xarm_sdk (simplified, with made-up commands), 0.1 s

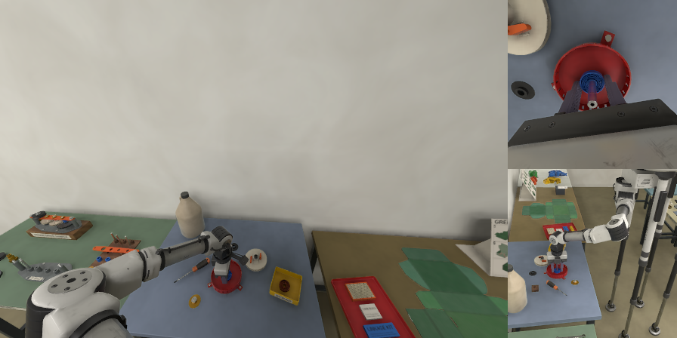R 659 111 22, 0 0 -100, -100 7 0, 42. Base. Camera 259 -1 748, 87 -1 -49, -1 -100 0
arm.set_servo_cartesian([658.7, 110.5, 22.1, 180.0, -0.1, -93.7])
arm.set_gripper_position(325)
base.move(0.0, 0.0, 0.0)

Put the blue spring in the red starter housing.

arm.set_servo_cartesian([658.7, 110.5, 10.1, 179.9, -0.1, -93.7])
arm.set_gripper_position(251)
base.move(-0.1, 0.1, 0.0)
